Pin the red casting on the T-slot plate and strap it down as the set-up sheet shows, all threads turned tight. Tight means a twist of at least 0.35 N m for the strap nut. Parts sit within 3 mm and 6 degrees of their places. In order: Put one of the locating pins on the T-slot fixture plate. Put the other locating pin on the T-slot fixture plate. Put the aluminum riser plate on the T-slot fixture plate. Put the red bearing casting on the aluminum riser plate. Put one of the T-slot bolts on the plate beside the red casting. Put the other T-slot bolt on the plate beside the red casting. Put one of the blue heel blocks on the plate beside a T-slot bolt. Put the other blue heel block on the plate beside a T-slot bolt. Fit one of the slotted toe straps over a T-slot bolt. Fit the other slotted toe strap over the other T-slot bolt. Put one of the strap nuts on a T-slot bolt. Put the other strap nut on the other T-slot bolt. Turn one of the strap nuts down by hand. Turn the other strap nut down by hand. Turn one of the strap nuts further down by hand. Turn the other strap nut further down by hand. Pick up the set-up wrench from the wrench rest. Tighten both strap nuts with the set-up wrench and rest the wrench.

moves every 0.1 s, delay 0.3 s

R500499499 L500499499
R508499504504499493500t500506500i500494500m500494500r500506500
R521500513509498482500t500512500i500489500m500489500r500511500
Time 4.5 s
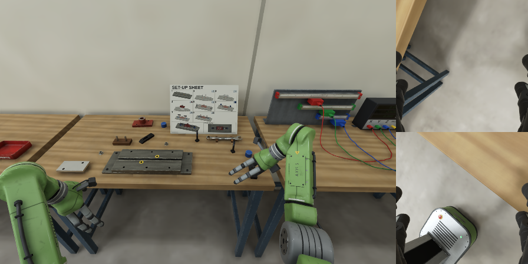C536 R548639371444582512571540558126t518426647i518574647m482574647r482426647e565619296 L410639337512593535546526415126t518574647i518426647m482426647r482574647e437619259

R531496519513497474500i500489500m500489500r500511500
R538490521515496470500t500509499i500489499m500489499r500511499
R543481521515495467500t500506500i500489500m500489500r500511500
R547473521514496464500t500506500i500489500m500489500r500511500
R549463518513496462500t500506500i500488500m500488500r500512500
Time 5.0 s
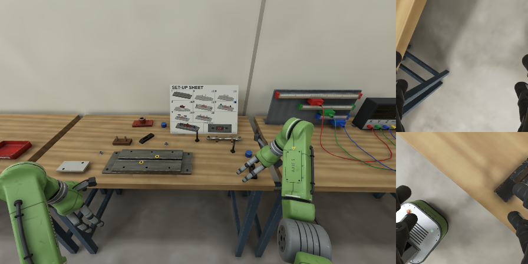C536 R561638379473593525576504565107t518438647i518561647m482561647r482439647e563616298 L410639337512593535546526415126t518574647i518426647m482426647r482574647e437619259

R551453516512496460500t500506500i500489500m500489500r500511500
R552443511510497457500t500507500i500489500m500489500r500511500
R551433506509497455500t500508500i500488500m500488500r500512500
R548424498506499453500t500509500i500488500m500488500r500512500
R544416492503501452500t500509500i500488500m500488500r500512500
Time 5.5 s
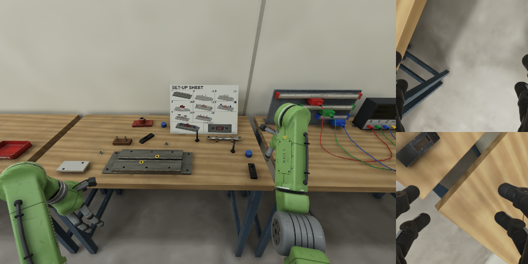C536 R593613390541578547545438564078t518449647i518543647m482543647r482457647e559612301 L410639337512593535546526415126t518574647i518426647m482426647r482574647e437619259

R537410485500502451500t500509500i500495500m500495500r500505500
R529407480497504450500t500510500i500495500m500495500r500505500e493496500
R518406475493507449500t500512500i500496500m500496500r500504500e494498499
R508406472490509448500t500504499i500492498m500492498r500508498e496500499
R496412474486511448500t500517496i500472491m500472491r500528491e497504498
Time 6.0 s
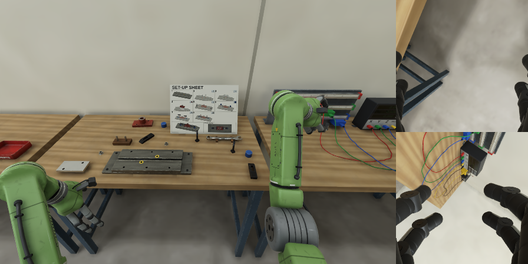C536 R613571385585526547488424564054t518462647i518532647m482532647r482468647e555610302 L410639337512593535546526415126t518574647i518426647m482426647r482574647e438619259

R486417477483513447500t500504500i500499500m500499500r500501500e500505497
R475428484480514447500t500511498i500489497m500489497r500511497e502507495
R466440491477516448500t500496502i500514504m500514504r500486504e504508493
R464458500477514455500e504506491 Le500501501
R470478506479509467500
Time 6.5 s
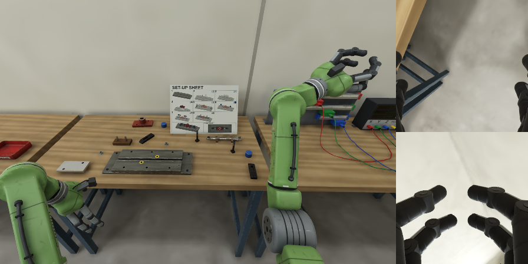C536 R607520373578447533454488588025t518477645i518517644m482517644r482483644e554610300 L410639337512593535546526415126t518574647i518426647m482426647r482574647e438619259

R475489509482508473500
R476492510486509472500
R477497513485509473500
R479506517479508477500
R479511518480507477500
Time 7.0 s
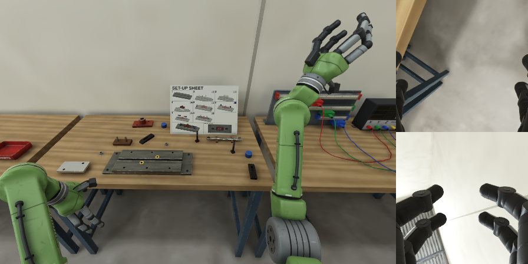C535 R591510378546423545481540589039t518472647i518528647m482528647r482472646e556613297 L410640337512593535546526415126t518574647i518426647m482426647r482574647e438620259

R479512517487507474500
R482519520487507473500
R485528523481507476500
R487533522480507477500
R487533520483505476500
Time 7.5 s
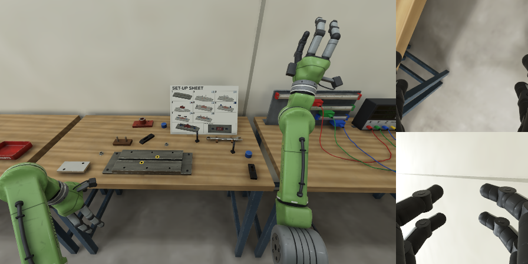C535 R579518390519426564519567571039t518472647i518528647m482528647r482472647e557614292 L410640337512593535546526415126t518574647i518426647m482426647r482574647e438620259

R489549524479504471500
R493577530470506464500
R500600526463506460500
R508611517461504461500e506502485
R516614502461502464500
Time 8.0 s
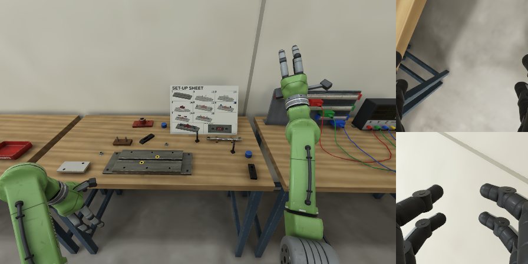C535 R573544403497452588559570540039t518472647i518528647m482528647r482472647e559611282 L410640337512593535546526415126t518574647i518426647m482426647r482574647e438620259

R522614489461500467500
R525608476462497471500e505505489
R527602466462495474500e504507491
R527593457464495477500
R526581452467494480500
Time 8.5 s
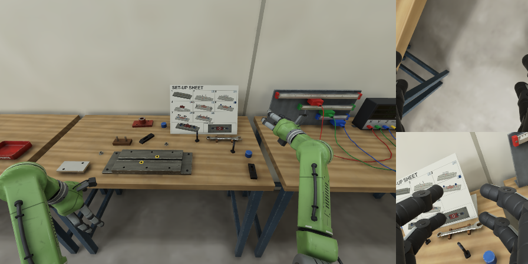C535 R581606403491526596595530501039t518472647i518528647m482528647r482472647e562613274 L410639337512593535546526415126t518574647i518426647m482426647r482574647e437619259

R518556462475495487500
R508523482488497494500
R501504496 L500500499
hold
hold
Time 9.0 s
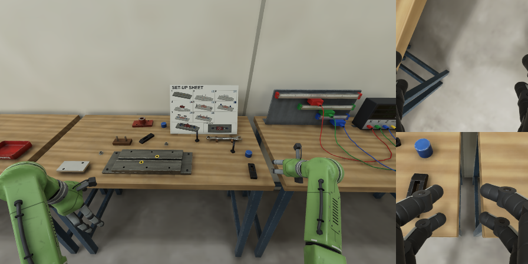C535 R592643384498570572600501502039t518472647i518528647m482528647r482472647e562615270 L410639338512593535546526415126t518574647i518426647m482426647r482574647e437619259

hold
R499498499
R499497499
hold
R500498499
hold
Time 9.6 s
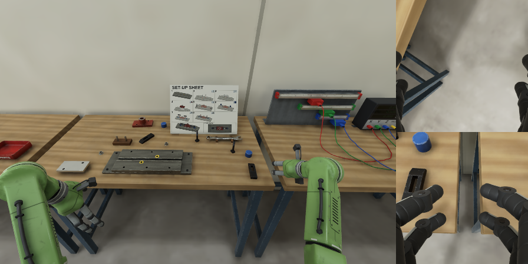C535 R592643384498570571600500502039t518472647i518528647m482528647r482472647e562615270 L410639337512593535546526415126t518574647i518426647m482426647r482574647e437619259

hold
R500480499e502499505 L498496510504492496500t500497500i500504500m500504500r500496500e500499501
R500460499 L495492522507484492500t500491500i500509500m500509500r500491500e494501507
R499445499 L493489530509479489500t500488500i500512500m500512500r500488500e492503512
R499439499 L493488534509477487500t500489500i500511500m500511500r500489500
R499435499 L493488535508476485500t500492500i500511500m500511500r500489500
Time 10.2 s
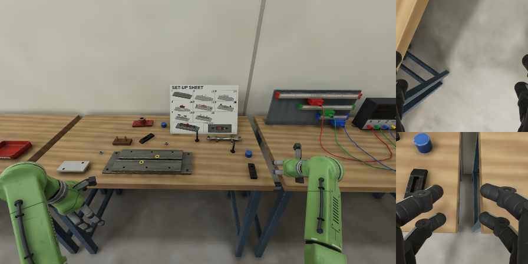C535 R592633384498570572600500502039t518472647i518528647m482528647r482472647e563613271 L409637343513591540557527422124t518571647i518430647m482430647r482570647e436618261

R500436499499500500500 L493487536508476484500t500494500i500511500m500511500r500489500
R500435499 L493486536506476484500t500495500i500511500m500511500r500489500
R499441498 L493487534504478484500t500495500i500511500m500511500r500489500
R498470498 L495490528503482486500t500493500i500511500m500511500r500489500
R497503498 L497493520502487490500t500492500i500511500m500511500r500489500
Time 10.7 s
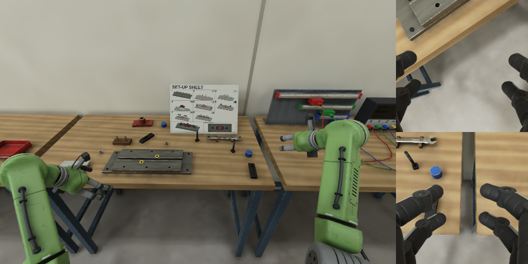C535 R592603384498570571600500502039t518472647i518528647m482528647r482472647e566596279 L406631360515581556587516453095t518557647i518446647m482446647r482554647e432616269

R498533498 L498496509501493495500t500491500i500512500m500512500r500488500
R500549498 Lt500491500i500512500m500512500r500488500
R500546498 L500498499t500491500i500512500m500512500r500488500
R500532499 Lt500492500i500512500m500512500r500488500
R500517499 Lt500489500i500512500m500512500r500488500
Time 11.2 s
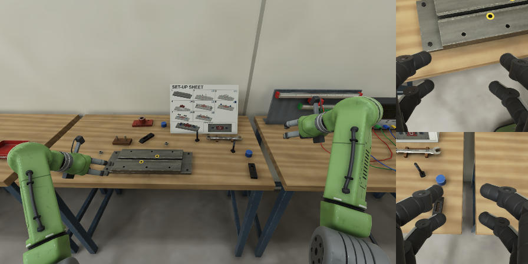C536 R591601383498571571600500502039t518472647i518528647m482528647r482472647e565598277 L404628372516577562597500476068t518546647i518462647m482462647r482538647e429614273

R500505499e505525513 Lt500488500i500506500m500506500r500494500
Lt500488500i500506500m500506500r500494500
Lt500488500
Lt500491497i500516495m500516495r500484495
Lt500498500i500501500m500501500r500499500
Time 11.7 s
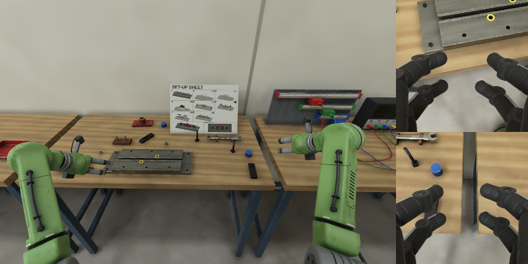C536 R591613383498570571600500502039t518472647i518528647m482528647r482472647e564603275 L403627372515577562597500476036t518529647i518477647m482477647r482523647e429614273

L500499498t500496499i500505499m500505499r500495499
R501500498 L500498498t500499501i500494502m500494502r500506502
Li500496501m500496501r500504501
L501499498
R500499499e504522515
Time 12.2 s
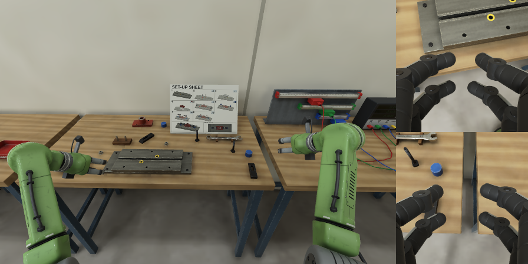C536 R591613383498570571600500502039t518472647i518528647m482528647r482472647e564603275 L403627372515577562597500476020t518521646i518484646m482484646r482516646e429614273

Re504522515
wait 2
B502501500
B508503499
B517505498
B527508497
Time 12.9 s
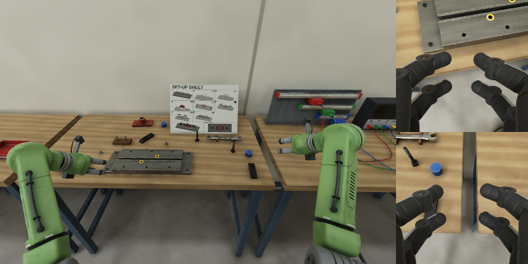C535 R591613383498570571600500502039t518472647i518528647m482528647r482472647e564603275 L404627371515577562597500476024t518520646i518480647m482480647r482520647e429614273

R498502504499500499500 B535510497
B542513496
B547514495
L499500500 B551515494
B553516495
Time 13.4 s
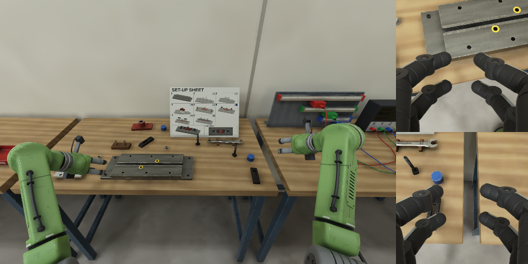C535 R591613384499571571600500502039t518472647i518528647m482528647r482472647e563603279 L404627372515577562597500476024t518520646i518480647m482480647r482520647e428614277

B553516495
B552516495
B550515494
B546514495
B540512496
